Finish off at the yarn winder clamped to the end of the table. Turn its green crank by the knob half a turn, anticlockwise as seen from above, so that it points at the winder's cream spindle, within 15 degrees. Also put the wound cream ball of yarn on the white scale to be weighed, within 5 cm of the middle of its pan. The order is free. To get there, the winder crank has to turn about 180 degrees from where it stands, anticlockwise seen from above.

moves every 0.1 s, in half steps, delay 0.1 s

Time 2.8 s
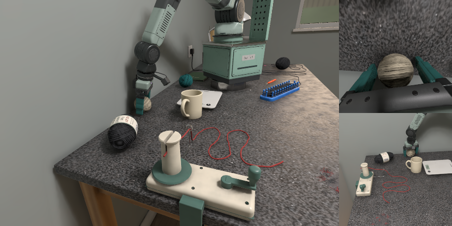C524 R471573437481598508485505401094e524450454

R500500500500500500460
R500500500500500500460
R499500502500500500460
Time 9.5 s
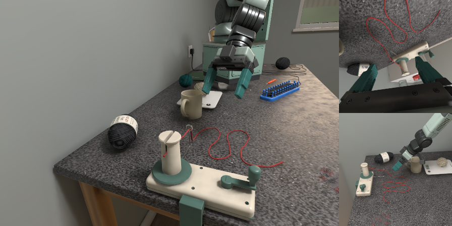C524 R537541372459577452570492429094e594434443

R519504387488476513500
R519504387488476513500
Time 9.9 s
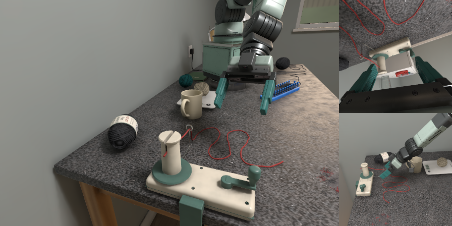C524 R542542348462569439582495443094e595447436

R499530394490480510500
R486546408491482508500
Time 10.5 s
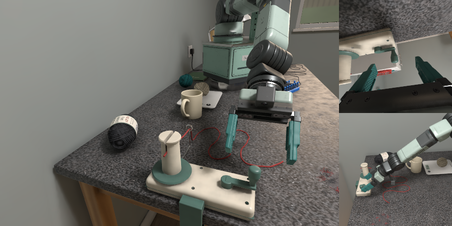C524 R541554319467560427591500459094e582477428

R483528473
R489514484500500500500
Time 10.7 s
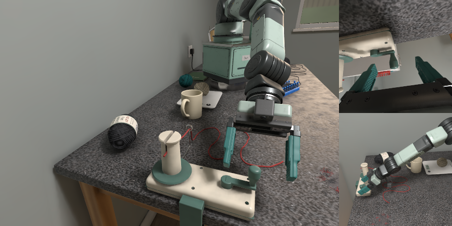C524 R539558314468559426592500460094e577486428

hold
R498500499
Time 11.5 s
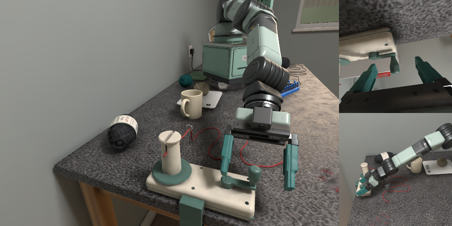C524 R537559312468559426592500460086e574493429

R500500500500500500460
R500500500500500500460
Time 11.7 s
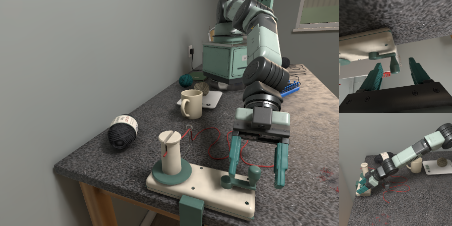C524 R537559312468559426592500460058e574493429

R500500500500500500470
hold
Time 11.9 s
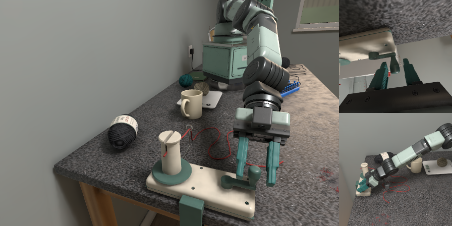C524 R537559312468559426592500460032e574493429

hold
hold
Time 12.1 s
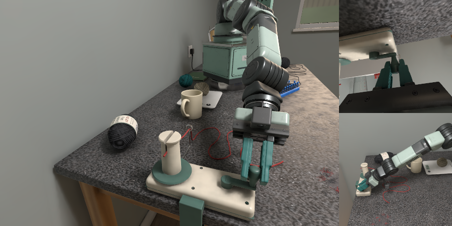C524 R537559312468559426592500460021e573493429

R502500501
R504500508
R506500519
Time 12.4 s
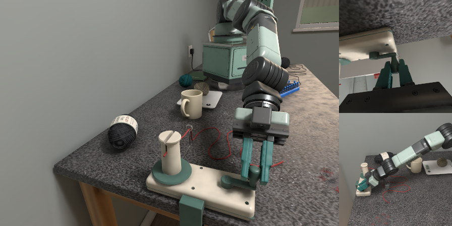C524 R537559313468559426592500460021e574493429

R506500532
R501500543
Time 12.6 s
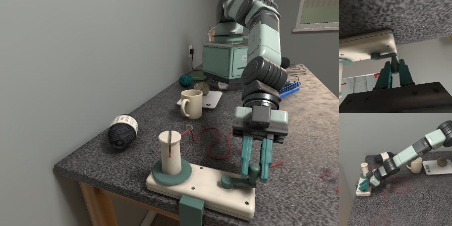C524 R537559314468559425592500461021e576489428

R490500547500502500505
R480500547
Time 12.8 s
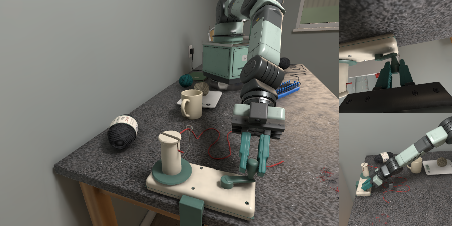C524 R538559319469558425592500461021e579483428

R466500542502502501500
R454500535
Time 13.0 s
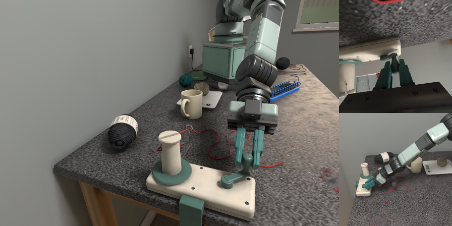C524 R538559322469558425592499462021e581478428

R444500526
R439500515
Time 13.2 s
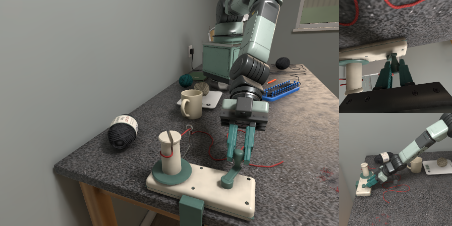C524 R534559327469559425592499462021e580474428

R442500502
R449500492
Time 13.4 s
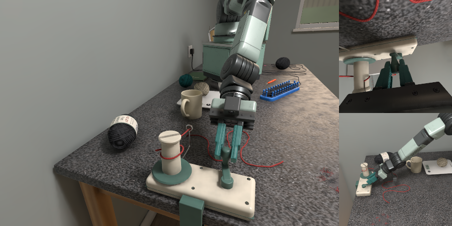C524 R527559328469559426592500461021e575473428

R457500483
R459500477
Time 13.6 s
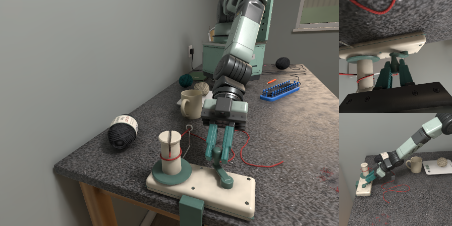C524 R523559327468559426592500461021e571474429

R469500475
R477500473
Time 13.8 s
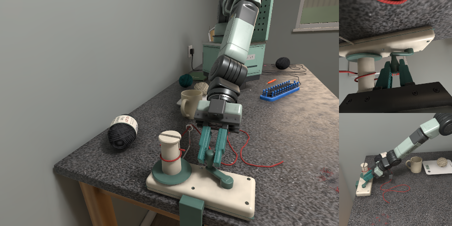C524 R519559325468559426592501460021e567477429

R485502476
R490500480
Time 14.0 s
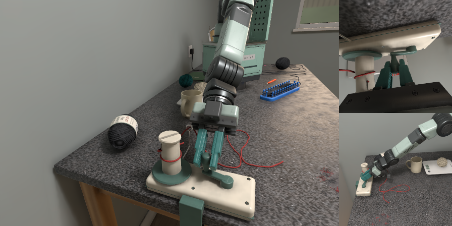C524 R517559322469559426592500461021e562480430

hold
hold
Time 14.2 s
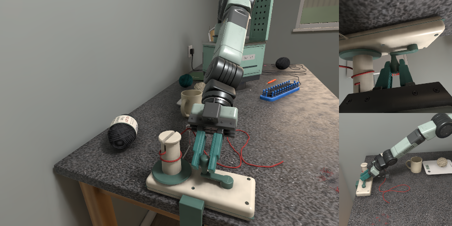C524 R516559321468559426592500461021e560483430

R500500497
hold
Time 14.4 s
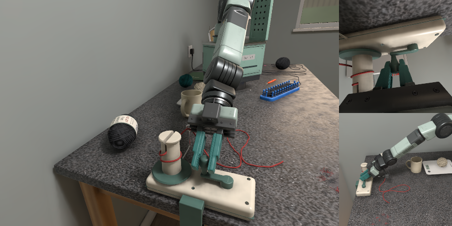C524 R516559321468559426592500461021e560484430

hold
hold
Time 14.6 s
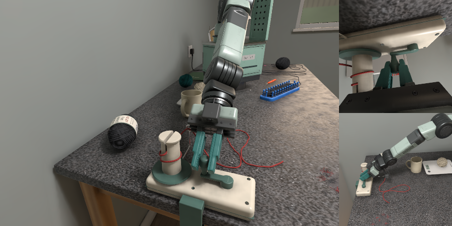C524 R516559321468559426592500461021e560484430

R501500498500502500527
hold
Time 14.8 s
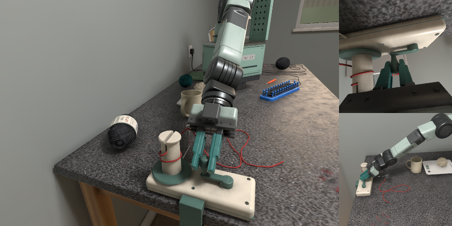C524 R516559321468559426592500461021e560484430

hold
hold
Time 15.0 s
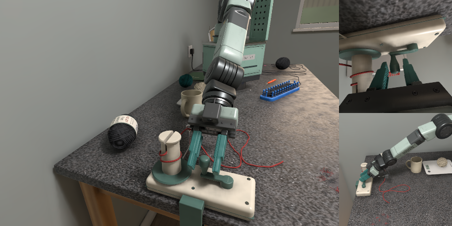C524 R516559320468559426592500460044e560484430

R502496504
R511478523
